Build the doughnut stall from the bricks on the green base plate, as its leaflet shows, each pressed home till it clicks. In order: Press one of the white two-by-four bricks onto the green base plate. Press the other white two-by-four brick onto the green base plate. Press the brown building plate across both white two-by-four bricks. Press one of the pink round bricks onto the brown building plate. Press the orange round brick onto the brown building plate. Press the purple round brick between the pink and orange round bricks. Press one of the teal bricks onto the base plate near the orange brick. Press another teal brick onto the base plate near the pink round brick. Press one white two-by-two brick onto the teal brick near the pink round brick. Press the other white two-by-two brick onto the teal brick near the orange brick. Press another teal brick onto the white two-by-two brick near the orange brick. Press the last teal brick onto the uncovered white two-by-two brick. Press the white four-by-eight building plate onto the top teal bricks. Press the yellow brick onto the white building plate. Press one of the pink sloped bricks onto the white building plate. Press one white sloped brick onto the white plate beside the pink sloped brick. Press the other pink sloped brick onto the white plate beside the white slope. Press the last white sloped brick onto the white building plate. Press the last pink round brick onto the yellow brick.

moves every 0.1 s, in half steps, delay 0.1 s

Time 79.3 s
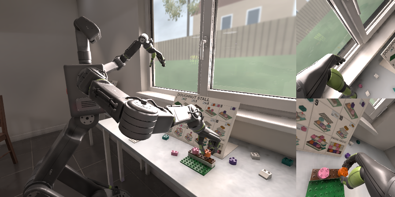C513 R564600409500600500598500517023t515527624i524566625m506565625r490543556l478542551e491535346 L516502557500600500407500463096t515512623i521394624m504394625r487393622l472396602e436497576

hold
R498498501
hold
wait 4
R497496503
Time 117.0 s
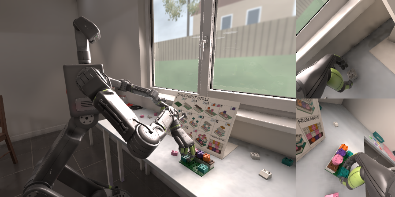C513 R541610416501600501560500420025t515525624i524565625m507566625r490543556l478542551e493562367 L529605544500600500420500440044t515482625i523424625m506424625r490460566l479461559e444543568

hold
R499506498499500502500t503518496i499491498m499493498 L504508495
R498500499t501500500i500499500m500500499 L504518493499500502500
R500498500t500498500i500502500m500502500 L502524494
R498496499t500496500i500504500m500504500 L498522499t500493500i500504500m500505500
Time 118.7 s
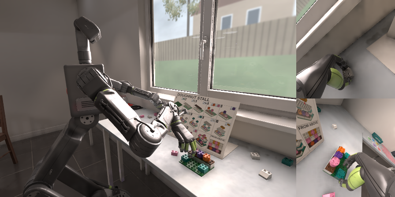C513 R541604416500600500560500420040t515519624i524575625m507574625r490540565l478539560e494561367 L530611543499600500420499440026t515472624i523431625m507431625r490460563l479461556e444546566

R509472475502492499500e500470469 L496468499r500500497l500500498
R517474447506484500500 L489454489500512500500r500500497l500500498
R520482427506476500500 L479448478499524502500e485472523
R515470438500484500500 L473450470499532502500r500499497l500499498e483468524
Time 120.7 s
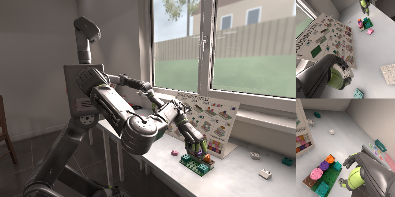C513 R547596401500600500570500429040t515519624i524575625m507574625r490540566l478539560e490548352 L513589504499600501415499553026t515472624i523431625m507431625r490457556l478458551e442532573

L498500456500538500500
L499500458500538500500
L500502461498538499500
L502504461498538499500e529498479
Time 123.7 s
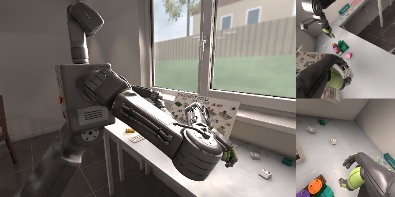C513 R571596385500600500586500448040t515519624i524575625m507574625r490540566l478539560e532548322 L521597457500600500446500584026t515472624i523431625m505431625r490457556l478458551e445538512

B491436543
B490437543
B490438542
B491440541
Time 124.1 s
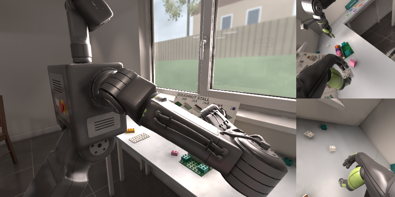C513 R586596380500600500592500460040t515519624i524575625m507574625r490540566l478539560e555548312 L526597444500600500435500576026t515472624i523431625m505431625r490457556l478458551e444538489

B492443539
B492447536
B492451533
B493456530
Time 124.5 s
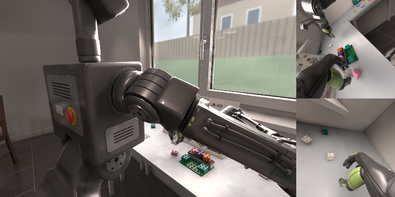C513 R598596377500600500595500470040t515519624i524575625m507574625r490540566l478539560e571548308 L532597434500600500428500569026t515472624i523431625m505431625r490457556l478458551e445538474

B493461527
B494467523
B495473518
B497479514
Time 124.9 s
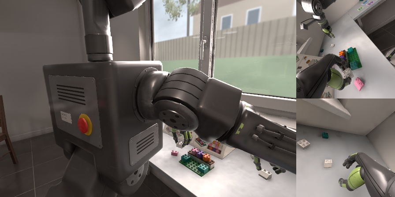C513 R608596375500600500598500478040t515519624i524575625m507574625r490540566l478539560e589548304 L537597426500600500422500563026t515472624i523431625m505431625r490457556l478458551e447538457

B498486510
B499493505
hold
hold
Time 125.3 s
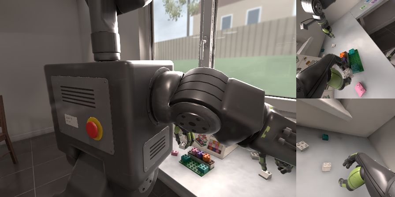C513 R611596375500600500598500481040t515519624i524575625m507574625r490540566l478539560e593548303 L539597425500600500420500561026t515472624i523431625m505431625r490457556l478458551e448538454

hold
hold
hold
hold
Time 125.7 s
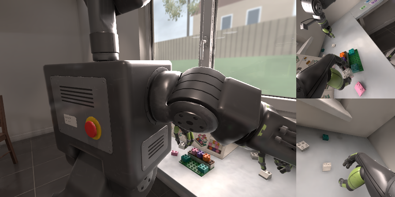C513 R611596375500600500598500481040t515519624i524575625m507574625r490540566l478539560e592548303 L539597425500600500421500561026t515472624i523431625m505431625r490457556l478458551e448538454

hold
hold
R498482504500494500500t500498500i500502500m500502500 L497482497500502500500
R501470510500488500500 L499470493500506500500
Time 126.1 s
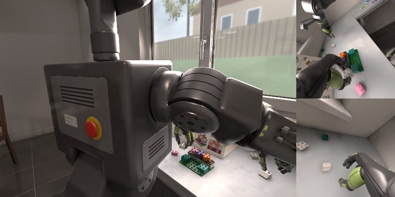C513 R611596375500600500598500481040t515519624i524575625m507574625r490540566l478539560e592548303 L539597425500600500421500561026t515472624i523431625m505431625r490457556l478458551e448538454

R503474519500480500500 L501472486500514500500
R505486527500472500500 L502488477500522500500
R506498532500466500500 L504508473500528500500
R504506533501462502500 L504524471500528500500
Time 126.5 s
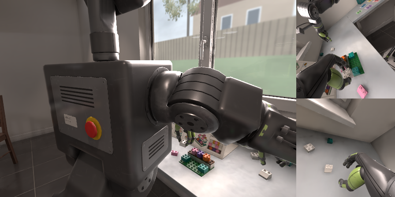C513 R612592379500600500600500495044t515518624i524577625m507576625r490540566l478539560e593546303 L540593422500600500427500568026t515472624i523431625m505431625r490457556l478458551e451537454

R504510533501462502500 L502534477500522500500
R506510532500464500500 L500536487500514500500
R504510533500464500500 L498526494
R504510533502462499500 L497512497502502499500
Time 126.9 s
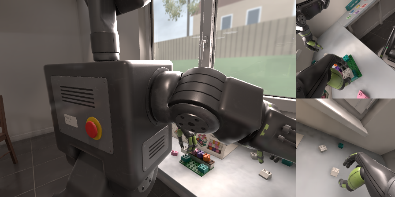C513 R614594386499600499597501523044t515518624i524577625m507576625r490540566l478539560e594546303 L541600417499600500439500579026t515472624i523431625m505431625r490457556l478458551e456541451

R504510533502464499500
R506508532500464500500
R506506535500464500500 L497498500
R507506536502464499500
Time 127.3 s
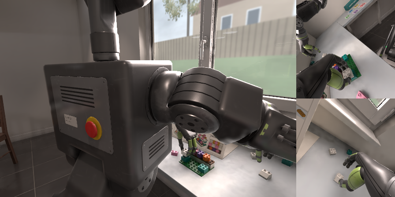C513 R616597394499600499585501552044t515518624i524577625m507576625r490540566l478539560e594546305 L541602417500600500440500580026t515472624i523431625m505431625r490457556l478458551e456542450

R508504538502462499500
R511502538502462499500
R514500541502464499500
R515500542500464500500
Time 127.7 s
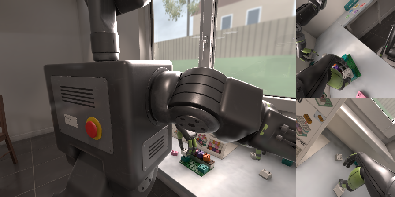C513 R618599402500600499570501572044t515518624i524577625m507576625r490540566l478539560e594546307 L541602417500600501440500580026t515472624i523431625m505431625r490457556l478458551e456542450

R516500544500464500500e505496537
R519500544502462499500
R522504547502462499500
R520510546500464500500
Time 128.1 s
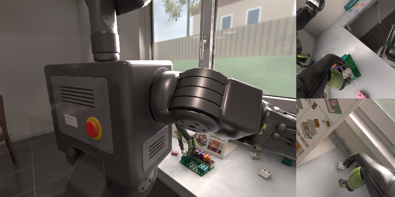C513 R623599413500600500544500590044t515518624i524577625m507576625r490540566l478539560e595546318 L541602417500600500440500580026t515472624i523431625m505431625r490457556l478458551e456542450

R517518538500472500500
R511522525502480499500
R503516513
R500508503
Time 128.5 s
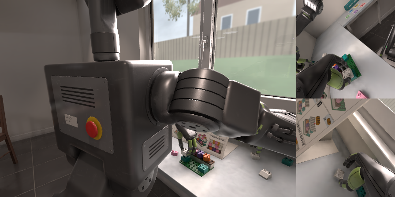C513 R626604421500600500527500596044t515518624i524577625m507576625r490540566l478539560e594548327 L541602417500600500440500580026t515472624i523431625m505431625r490457556l478458551e456542450

hold
R497500500500498500500
R497498500
hold
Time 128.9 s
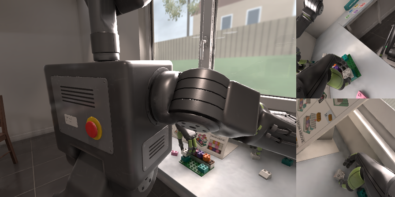C513 R626605421500600500526500597044t515518624i524577625m507576625r490540566l478539560e594549327 L541602417500600501440499580026t515472624i523431625m505431625r490457556l478458551e456542450

hold
L497504497499500498500
L499508496
L500508497
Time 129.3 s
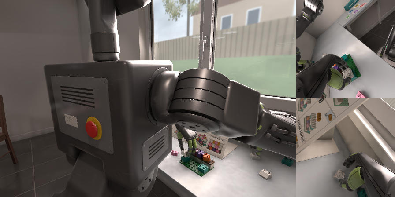C513 R626605421500600500526500597044t515518624i524577625m507576625r490540566l478539560e594549327 L541603417500600500440500580026t515472624i523431625m505431625r490457556l478458551e456543450

L500506497
L499504496
L500502494
L500502500
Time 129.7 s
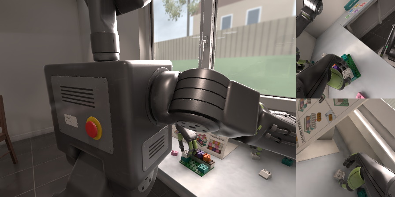C513 R626605421500600500526500597044t515518624i524577625m507576625r490540566l478539560e594549327 L541604416501600500440500580026t514472624i523432625m505432625r490457556l478458551e456544450

L500502506
L495502507
L490502503e495494504
L487502498
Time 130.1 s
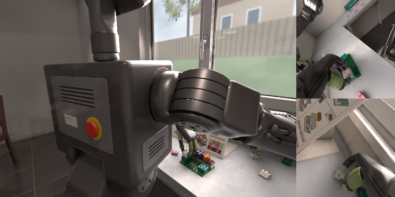C513 R626605421500600500526500597044t515518624i524577625m507576625r490540566l478539560e594549327 L541604417501600500440501580026t514472624i523432625m505432625r490457556l478458551e456543450

L489504493
L495510497
L497518500501500502500
L496522501
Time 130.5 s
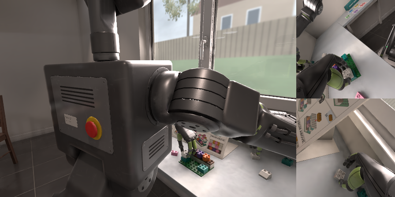C513 R626605421500600500526500597044t515518624i524577625m507576625r490540566l478539560e594549327 L541604416501600500440501580026t514473624i523432625m505432624r490457556l478458551e456543450

L494524502500500503500t504468487i498513496m500515494
hold
hold
hold
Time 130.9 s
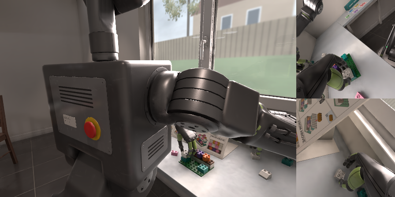C513 R626605421500600500526500597044t515518624i524577625m507576625r490540566l478539560e593549327 L541604416501600500440501580025t514472624i523432624m505432624r490457556l478458551e456543450

hold
L496510501
L497498500
L499494498500500500500
L497492500
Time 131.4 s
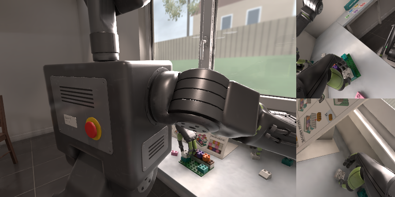C513 R626605421500600500526500597044t515518624i524577625m507576625r490540566l478539560e593549327 L541604416500600500440500580026t514472624i523432624m505432624r490457556l478458551e456543450

L496492498502500499500
hold
hold
hold
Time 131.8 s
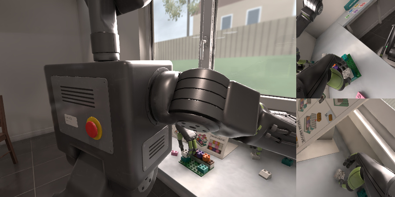C513 R626605421500600500526500597044t515518624i524577625m507576625r490540566l478539560e594549327 L541603416500600500440500580026t514472624i523432624m505432624r490457556l478458551e456543450

hold
L496500498
L496502495500500497500
L496504495
L497504497
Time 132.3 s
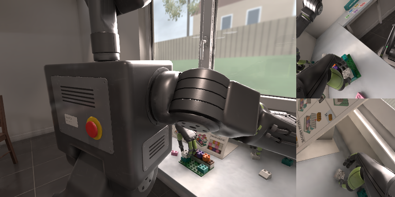C513 R626605421500600500526500597044t515518624i524577625m507576625r490540566l478539560e594549327 L541604416501600500440501580026t514472624i523432624m505432624r490457556l478458551e455543450

L499504496
L500502494
L500502500
L500502506
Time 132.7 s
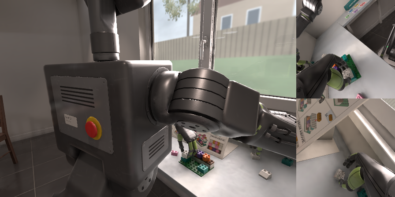C513 R626605421500600500526500597044t515518624i524577625m507576625r490540566l478539560e594549327 L541604415501600500440501580026t514472624i523432624m505432624r490457556l478458551e456543450

L494502508
L488502505
L487502498
L491504492
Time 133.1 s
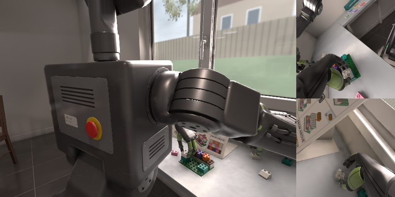C513 R626605421500600500526500597044t515518624i524577625m507576625r490540566l478539560e594549327 L540604416502600500440501580026t514472624i523432625m505432624r490457556l478458551e455543450

L496512495500500503500
L497520500
L496522501
L496524501
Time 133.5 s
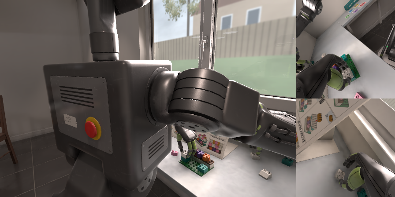C513 R626605421500600500526500597044t515518624i524577625m507576625r490540566l478539560e594549327 L540604416501600500440501580026t514472624i523432624m505432624r490457556l478458551e455544450

hold
hold
L496510501
L497498500
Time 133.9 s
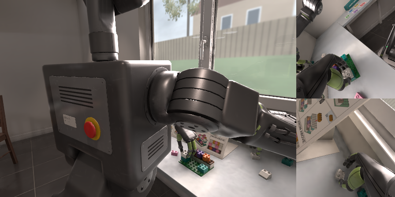C513 R626605421500600500526500597044t515518624i524577625m507576625r490540566l478539560e593549327 L540604416501600500440501580026t515472624i523432624m505432624r490457556l478458551e455544450

L497494500
L497494500502500499500
L496494498
hold
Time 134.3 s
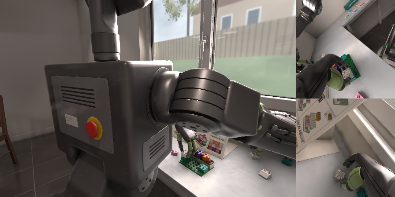C513 R627605421500600500526500597044t515518624i524577625m507576625r490540566l478539560e594549327 L540603416501600501440500580026t515472624i523432625m505432624r490457556l478458551e455543450

hold
hold
hold
L500500500
L503502500500502500500
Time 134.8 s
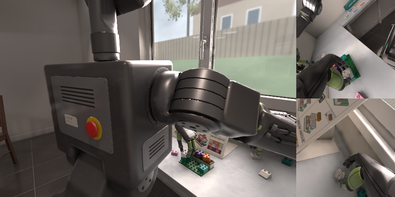C513 R626605421500600500526500597044t515518624i524577625m507576625r490540566l478539560e594549327 L540603416501600501440500580026t515472624i523432625m505432624r490457556l478458551e455543450

L500504500
L499504498
L500504497e504498499
L502504496e509498498
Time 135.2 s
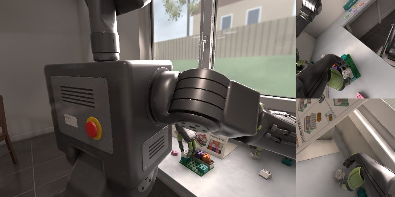C513 R626605421500600500526500597044t515518624i524577625m507576625r490540566l478539560e594549327 L541604416501600501441500580026t515472624i523432624m505432624r490457556l478458551e456544450

L500504500e506500498
L500504506
L494504508
L488504505
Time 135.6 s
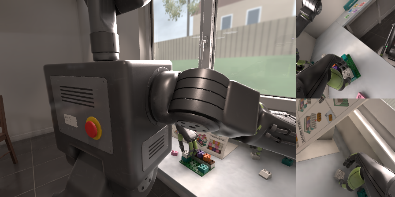C513 R626605421500600500526500597044t515518624i524577625m507576625r490540566l478539560e594549327 L541604416501600501441500581026t515472624i523432624m505432624r490457556l478458551e457543450

L487504498500500500500
L491506492
L493512495
L494520500500502503500
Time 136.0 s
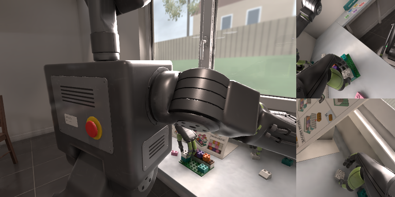C513 R626605421500600500526500597044t515518624i524577625m507576625r490540566l478539560e594549327 L540604416501600501441500580026t514472624i523432624m505432624r490457556l478458551e455543450

L496520501
L493518501500500503500
L493518501
hold
hold
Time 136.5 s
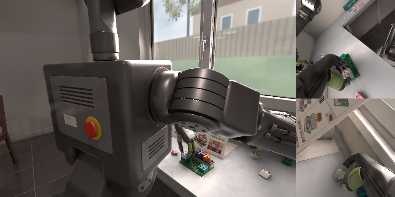C513 R626605421500600500526500597044t515518624i524577625m507576625r490540566l478539560e594549327 L540605416501600500441500581026t515472624i523432624m505432624r490457556l478458551e456544450

R496508495499502498500 L496508501t502483496i500507499m500508498
R496518493499504498500 L497500500498500501500t499500500i500501500m500501500
R496522493 L499498498t500502500i500498500m500498500
R499520496t500505500i500495500m500496500 L497496500t500504500i500496500m500496500
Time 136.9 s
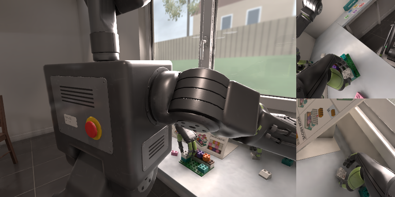C513 R626609420500600500527500596044t515518624i524577625m507576625r490540566l478539560e593550326 L541605416500600499441501581029t515475624i523431625m505431625r490457556l478458551e456544450

R497514497 L497484500t500507500i500494500m500494500r500501502l500501501
R497506500m500496500 L497472500t500507500i500494500m500494500r500503503l500501504
Rt500504500i500496500m500496500 L497472500t500504500i501498500m501498500r500502506l500501503
Rt500503500i500496500m500496500 L497480500r500501504l501502504
